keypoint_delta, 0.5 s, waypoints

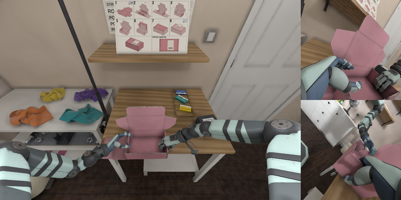R 94 651 302, -14 99 0, -99 -14 -1, 22, tips 12 30 105, 18 64 105, 3 67 105, -10 62 102. L -114 587 315, 98 20 1, 0 5 -100, 44, tips 12 -14 104, 17 -67 107, 5 -75 105, -5 -84 102. Base. Head 0 42. Camera 1456, 0 67 74, 100 0 0

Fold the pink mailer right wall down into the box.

R501502501504500500495499500t500493499i500496501m500494500r500495500 L499503500500499503500501494t500500500i500501500m499499500r498501500 B500500500
